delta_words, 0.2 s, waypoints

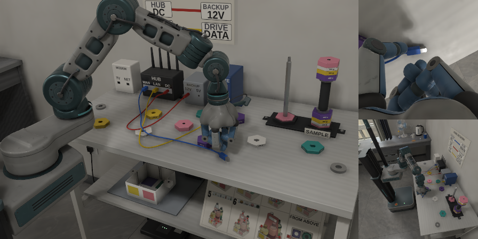R 81 603 929, 2 100 -4, -33 -3 -94, 4, tips 0 -39 158, -22 0 91, 0 -16 119, 8 0 140. Base. Camera 1442, -3 47 88, 100 7 0

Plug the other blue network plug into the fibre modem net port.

R left 3 up 1 away 4 tipaway 4 cw 4 tipright 9 close 2i499500507m500498495r505500495 B500500500
